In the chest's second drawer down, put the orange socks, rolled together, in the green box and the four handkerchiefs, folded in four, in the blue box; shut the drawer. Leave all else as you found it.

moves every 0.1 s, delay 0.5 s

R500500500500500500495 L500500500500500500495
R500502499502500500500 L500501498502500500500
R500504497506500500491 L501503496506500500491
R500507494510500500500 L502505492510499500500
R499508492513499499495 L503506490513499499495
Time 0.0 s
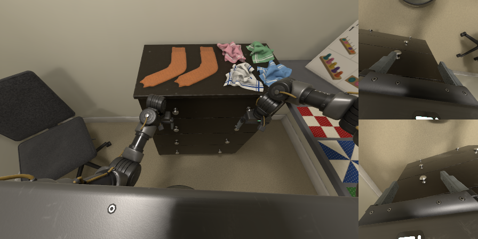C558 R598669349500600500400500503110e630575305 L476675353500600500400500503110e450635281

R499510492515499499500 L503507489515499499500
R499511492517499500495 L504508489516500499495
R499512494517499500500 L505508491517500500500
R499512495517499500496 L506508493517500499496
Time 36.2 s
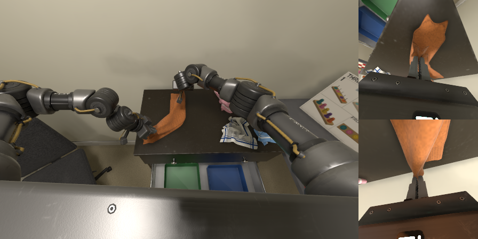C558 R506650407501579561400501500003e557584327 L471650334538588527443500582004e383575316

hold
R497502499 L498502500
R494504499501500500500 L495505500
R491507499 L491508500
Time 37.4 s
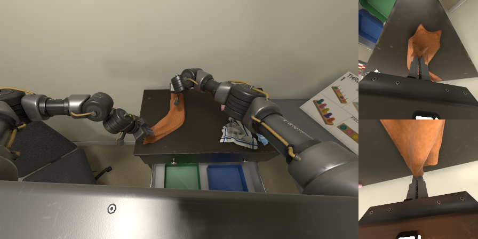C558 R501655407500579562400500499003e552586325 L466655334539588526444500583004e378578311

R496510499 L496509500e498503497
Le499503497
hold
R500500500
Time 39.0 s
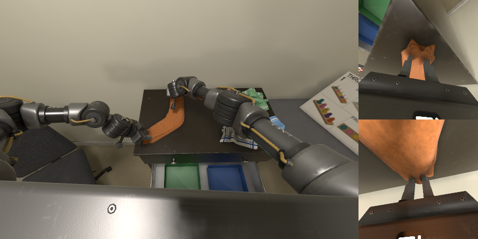C558 R497662407500579562400500499034e544588322 L462663334539588526444500583036e375581307

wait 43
R500494499 L500494500
R501487497e512494505 L500487500
R501482496e514491507 L500481500
R501482495 L500480499
R503483492500499501500 L497481501
R506484488501498501500 L493482503500501499500
R512485482502496500500 L488482507501502497500
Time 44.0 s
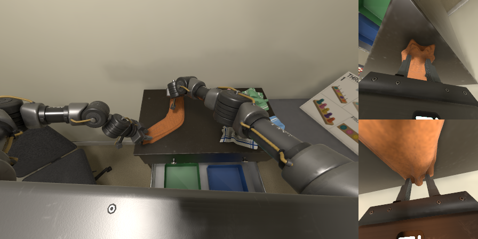C558 R497661406500579562400500499036e546587323 L462661334539588526444500583036e375579308

R514486478502494500500 L485482508502504496500
R517486475502493500500 L480482510502504496500
R519486473503493501500 L478482511502505496500
R521487471503492501500 L475482512503505495500
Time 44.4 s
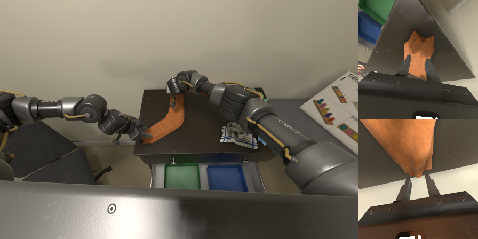C558 R498653403498578562400499498036e554585325 L461653335540588526444500583036e373574308

R521488470503491500500e545502494 L475483513503505495500
R521489470503491500500e542500493 L475484512503505495500
R520489471503492500500e540499492 L475484513503505495500
R520491473502493501500 L477486512502505495500
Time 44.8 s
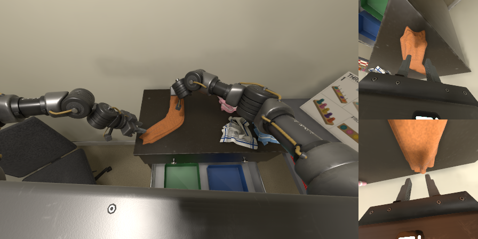C558 R504648395493576564400500490036e571588325 L454647338545585526448501585036e365569301

R517491476502493501500 L479487511502504496500
R515493479502494500500 L483489509502503497500
R511494484502495500500 L487491507502502497500
R506497491 L492495504501502498500
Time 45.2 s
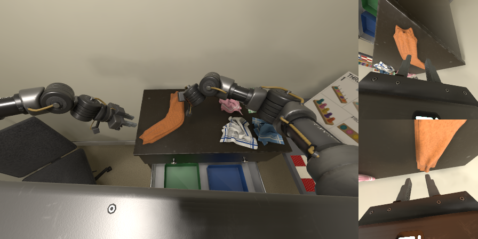C558 R512643383485573567402500479036e588589323 L444640343552581526454501589036e357564291

R503499497
hold
hold
hold
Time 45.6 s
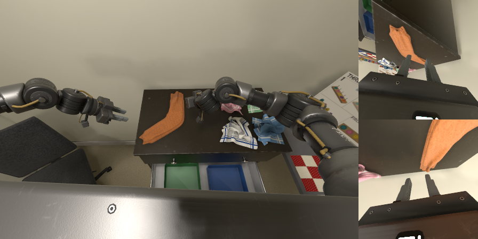C558 R519639373478571567405500470036e599589319 L436635347558577526460500591036e354562286

hold
hold
L501500499
hold
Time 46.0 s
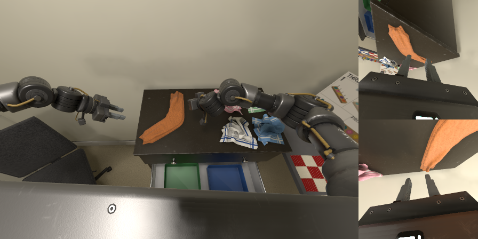C558 R520639373478570567405500469036e601589318 L435634347559576525461500592036e354562286

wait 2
R500499499501498499500 L502501498500502502500
R501498498502496497500 L504502497501505503503
R502498498503494496500 L506503496502508504500
R503498498503494495503 L507503495502510505504
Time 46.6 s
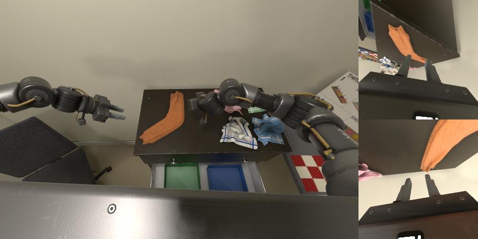C558 R520639373478570567405500469036e601589318 L435634347559577525461500592036e354562286

R503497498503493495500 L508503495503512506500
R502496498503493494500 L509504494503513507500
R502496498504492494500 L509505493503514508500
R502496497504491494500e508491500 L510505493503515508500
R503496496505490493500e510490500 L510505493503516509503
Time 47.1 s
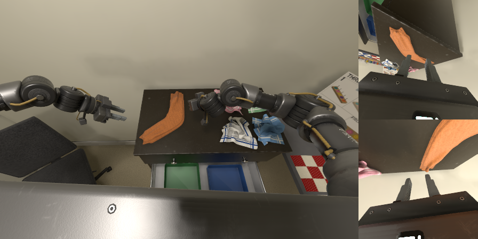C558 R520638372477569568407504463036e603588318 L437635346558579522468497595040e355562289

R504496496505490493500 L511505492504516509504e514493521
R503496496505490492500 L511505492504517510500e516494522
R503496496505490492503 L511506492504517510500e517495522
R503495497505489492500 L511506492504518510500
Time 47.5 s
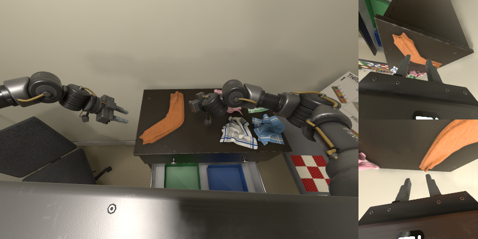C558 R521637371475568569412514454039e605585318 L440637344553583515486491599040e359562295

R503496496505489492504 L511507492504518510503
R504494496505489492500 L511506492504518510500
R504495495506488491500 L511506492503518510500
R503495496506488491500 L511506493503517509500
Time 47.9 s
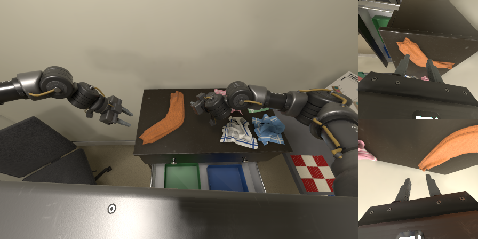C558 R522635370472566570421526444039e608582318 L444639341545589508510486598044e365560303

R503496496506488491500 L511507493504517509500
R503495496506488491503 L510507493504517509500
R503495495506488491500 L509506493504516509504
R504495495506488491500e509491496 L509506494503515508500
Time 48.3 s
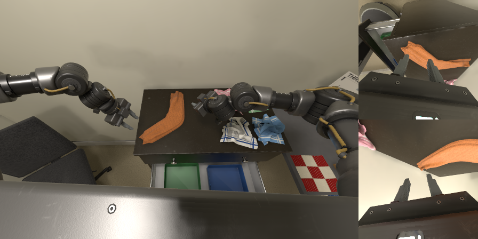C558 R524633368468564570436540435043e613579317 L449642337532595503539484591047e373558312

R503495495506488491500 L508507494503514508505
R503495495506487491500 L508507495503513507500
R503497496505488491500 L506508496503511506500
R503496496505488491503 L506507497502510505500
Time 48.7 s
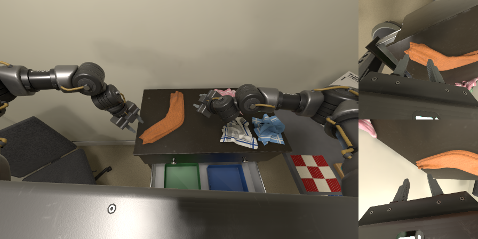C558 R525631366465562570453553429046e616577315 L453644335521598502561486578047e383558320

R502496496505489492500 L505507497502508505503
R502496495506489492500 L504507497501506504500
R502497495506489492500 L503508498501505503500
R502497496506489493500 L501508499
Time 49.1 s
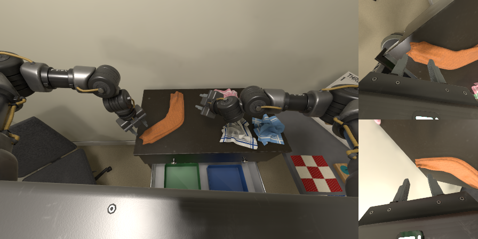C558 R526630365461561569471563428046e620574314 L456647333513599502574489567052e392559326

R502496496506489495500 L500508499
R501497496507489496500 L500509499
R501496495509488497500 L500511500
R501496496510488498500e513505487 L500512500
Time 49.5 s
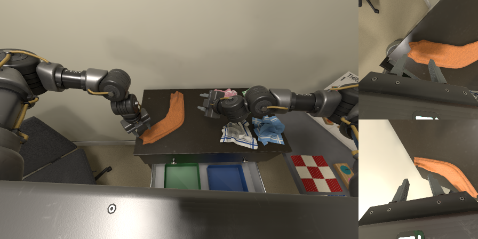C558 R527629363457561567490570430049e623572312 L458650332507600503581493558055e397560328

R501495495510488498500e513504487 L500513500
R501495496509488498500 L500513499
R501497495508488498500 L500513500
R500497496508489498500 L500512500
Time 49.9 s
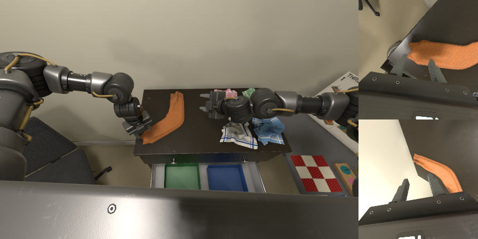C558 R528627362452558566505577436049e627574309 L458654332506600504582493557055e398563328

R500497496508490498500 L500511500
R501497497507492499500 L500510500
R501498497505494499500 L500508500
R500499498503496500500
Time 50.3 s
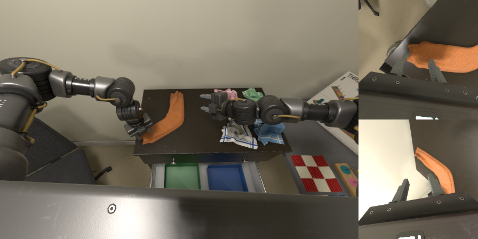C558 R528625360442551564517584449049e632575304 L458659332506600504582493557055e398567328

R499499499501498500500
hold
R500500500
hold
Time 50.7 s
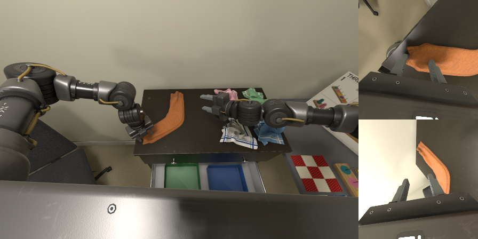C558 R528624358435546561525588460049e634576301 L458663332506600504582493557055e399570327

hold
hold
hold
L500501500
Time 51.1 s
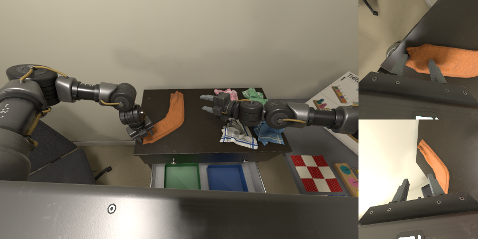C558 R528624358434545560526589462049e635576301 L458664332506600504582493557055e399570327

L500503500
L500504500
L500503500500501501500
L500503500
L499503500
L499504499
L500500500
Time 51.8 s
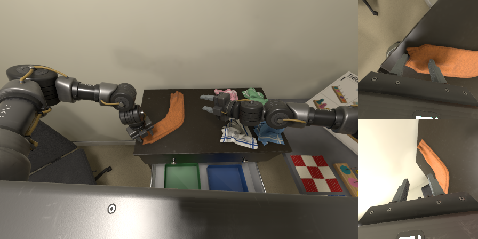C558 R528624358434545560526589462049e635576300 L458665332506600504582493557055e399571327

hold
hold
hold
hold
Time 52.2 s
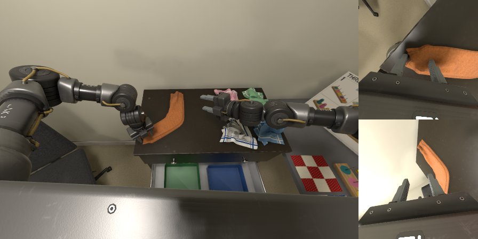C558 R528624358434545560526589462049e634576301 L458665332505600504583494556055e399571327

hold
L499501499501500499500
L499501499501500498500
L499502499502499497494
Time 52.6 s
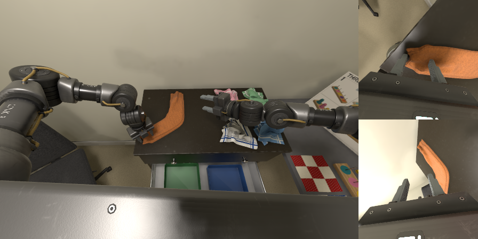C558 R528624358434545560526589462049e635576300 L458665332505600504583494556055e399571327

L501502500502500497500
L502502501501500498490
L504502502501500498500
L504501503501500498492
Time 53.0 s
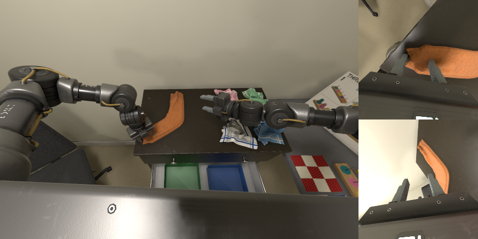C558 R528624358434545560526589462049e634576300 L458665332507600505582492556055e398571327

L505501504502500497500
L504500503502500497493
L504500502502500497500
L503500502502500497494
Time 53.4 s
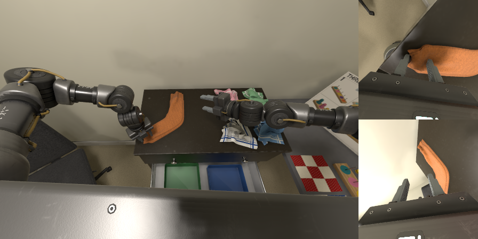C558 R528624358434545560526589462049e635576301 L459665332509599507582489556039e397572326

L505501503502500496500
L504500503502500497494
L505500503502500497500
L503500503502500497494
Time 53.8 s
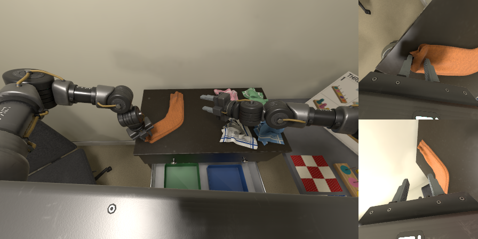C558 R528624358434545560526589462049e635576301 L460665333512599508582485556032e395572325

L503500502
L503500501501500499493
L503499501500500500493
L503500502
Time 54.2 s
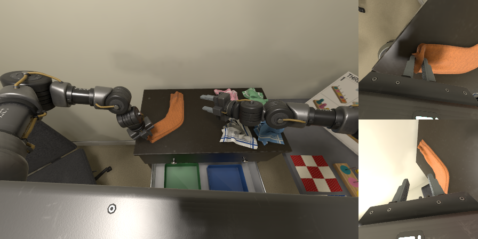C558 R528624358434545560526589462049e635576301 L461665334516598511581481555019e394573324

hold
L501501501
hold
hold
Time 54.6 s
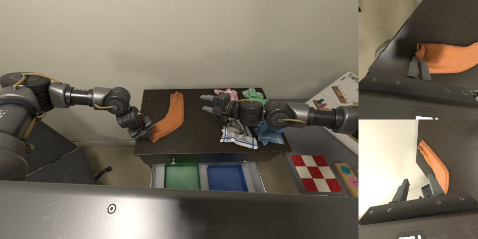C558 R528624358434545560526589462049e635576301 L463665335518598512581479555006e393574324

hold
hold
R499500499503498499500 L500498500
R498500498506496497500 L501496500
R496499497508494496500 L501493501
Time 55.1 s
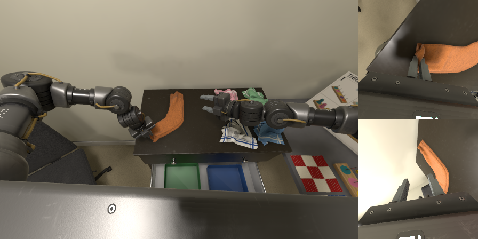C558 R528624358434545560526589462049e635576300 L463665335518598512581479555006e394574324

R495499497510493495500 L502491501
R494499497512491495500 L502489501
R494499496513491495500 L502488501
R494499496513490494500 L502487501
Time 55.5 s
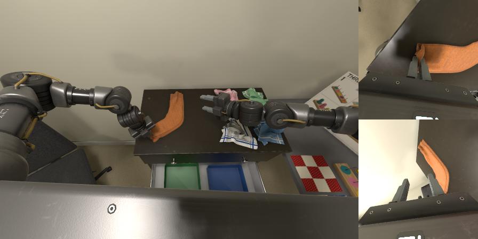C558 R528624358433544560529590466049e635576300 L463664335518598512581479555006e394573324

R494499495514490494500 L502487502
R493499495514490494500 L503487502
R493500495514491494500 L503487502
R492499495514492494500 L503487502
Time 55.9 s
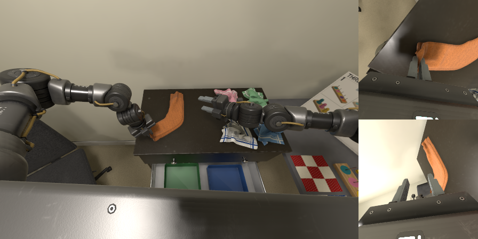C558 R526624357429540559538591484049e634578299 L464660335518598512581479555006e394571325

R492499495514493494503 L504486503500499500500
R491499495515493495500e496505502 L506486503499497500500
R491500495516493495500 L507485504498496501500
R490500495517493494500 L507484505497495501500
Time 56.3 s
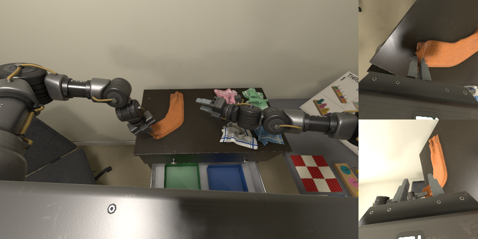C558 R523624355424534556547588509049e634580299 L465654336518598512581479555006e395567326

R490501495517494494500 L508483506497494501500
R489501495517493494500 L509483507497493500500
R488501494518493494500 L510482507496492500500
R487501494518493494503 L511482507496491500500e514482507
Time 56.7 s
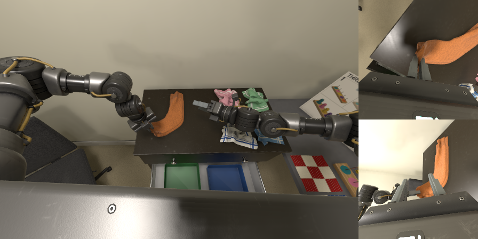C558 R520623353422529555551581529052e633583299 L467649338517598511579479558006e397563328

R487502493518493494500 L512482507496491501500e517478508
R488502494518493494500 L511482508496491501500e517480507
R488502494518493494500 L512482508495490501500e516480506
R488502494517494494500 L512482508495490500500e516481504
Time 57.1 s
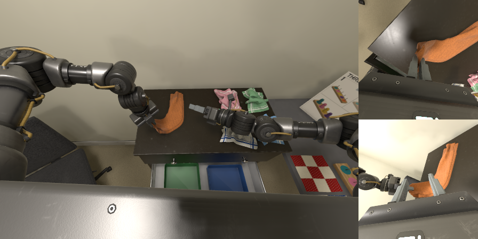C558 R515624351419523553553567552052e630587300 L470642340516598508573483566006e401558330

R487503493516494494500 L511483508495490501500e514484505
R487501494516494495500 L511482508495490501500e513481504
R488503494515494495503 L511485507495490501500e516479503
R490502495514494495500 L511485507496491500500
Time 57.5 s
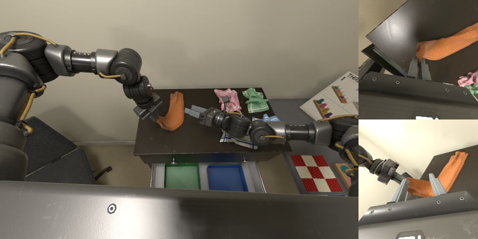C558 R510625348415516550551547572055e627590300 L475635343514599504564488576006e408550333

R491501495513495495500 L510485507496492500500
R491502495512495496500 L509487506497492500500e510489501
R491502495511496496500 L508488505497493501500e511486501
R492501496510496497500 L506490504497494501500
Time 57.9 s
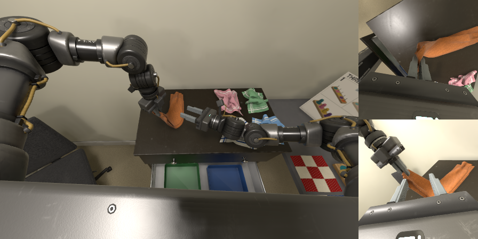C558 R506625346412512546548526584058e624593302 L479629346513599499553494584006e414543335

R494501497508497497500 L505491503498496500500
R497501498505498498500 L503495502499497500500
hold
L500500500
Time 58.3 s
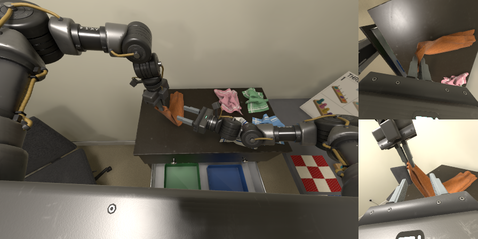C558 R502626344410509542542506590058e621594303 L483623349512599496543499590006e418537335

hold
hold
hold
hold
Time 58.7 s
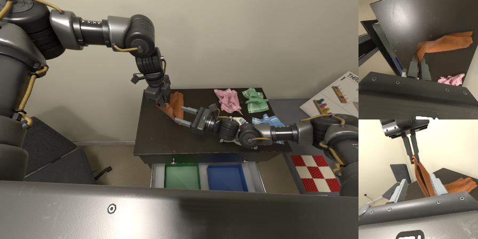C558 R500626343409509540540500592058e620594304 L484621350512599495540500592006e420536335

R496500502
R492500504
R487500506
R484500508500500500497
R482500509e483501511
R482500510e482501512
R481500509500500500497e482501511
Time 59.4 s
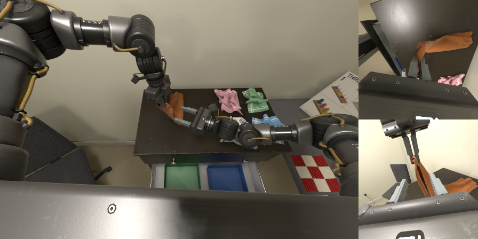C558 R499626344409509540540500592058e618594305 L484621350512599495540500592006e420536335

R481500510500500500497
R482500509
R484501508
R486500507
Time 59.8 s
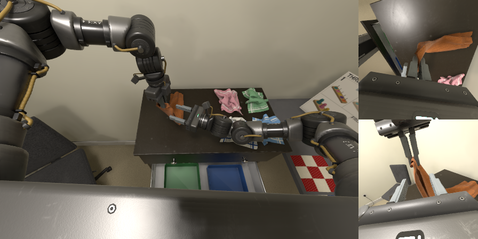C558 R492627347409509540540500592055e612595309 L484621350512599495540500592006e420536335

R489499505
R494500503
R498500500500500500497
R500500500
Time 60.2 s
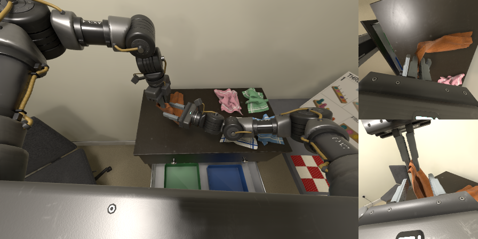C558 R485627351409509540540500592052e606596312 L484621350512599495540500592006e420536335

hold
hold
hold
hold
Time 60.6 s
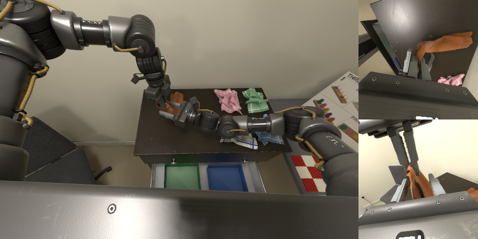C558 R482627352409509540540500592052e603597313 L484621350512599495540500592006e420536335

R500500499500500500460
R500500499500500500460
R500500500500500500465
R500500500
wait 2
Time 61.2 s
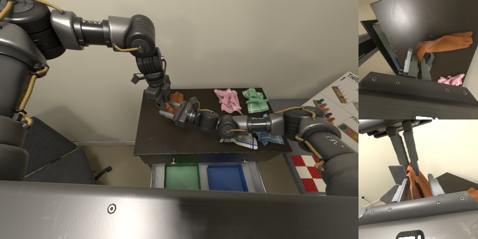C558 R482627352409509540540500592043e603597313 L484621350512599495540500592006e420536335

hold
hold
hold
hold
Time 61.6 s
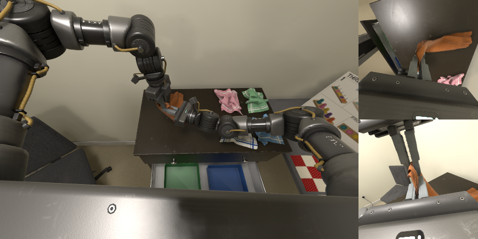C558 R482627352409509539540500592004e602597313 L485621350513599495540499592006e420536335

L500500500500500500500
hold
hold
hold
L500500499500500500534
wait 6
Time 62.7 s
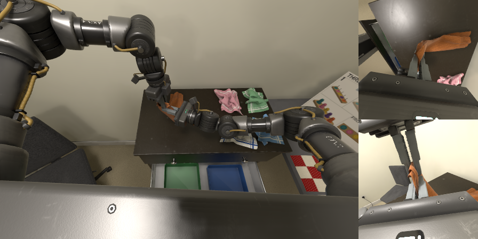C558 R482627352409509540540500592004e603597313 L485621350513599496540499592010e420536335

hold
hold
hold
hold
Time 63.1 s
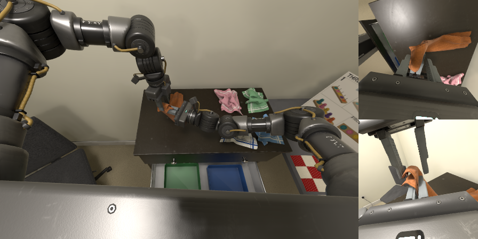C558 R482627352409509540540500592004e603597313 L485621350513599495540499592040e420536335

L499498500500500500503
L496492500499500500500
L493484500499500500504e494483496
R499500499 L490478501
R499499498 L489476502
R499499498 L489482502
R500500499499500501500 L489490502499501500500
R500500500497500502500 L489497502500503500500
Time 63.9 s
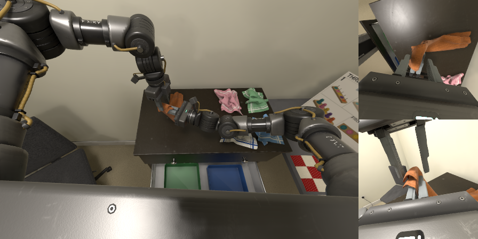C558 R482627352409509540540500592004e603597313 L484619350513599495540500592044e419533335

R500500500494500502500 L490500502501504499500
R500499500492500503500 L491501501501505498500
R500499500490500504500 L491501500501506498500
R500500500488500505500 L491501500502508497500
